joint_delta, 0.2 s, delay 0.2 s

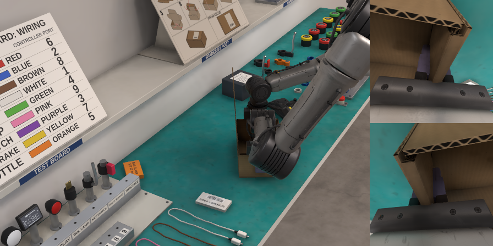R joints 15 27 -44 85 30 -79 15, 414 -208 839, 0 0 -100, -36 93 0, 9. L joints 28 13 -80 84 31 -78 92, 337 -2 839, 0 0 -100, -36 93 -1, 9. Torso joints 569. Base. Camera -33 1323 1816, 37 -78 -51, -91 -40 -5

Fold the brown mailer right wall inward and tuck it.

R470508523531487491562497 L521498492486521506434498 B500500500
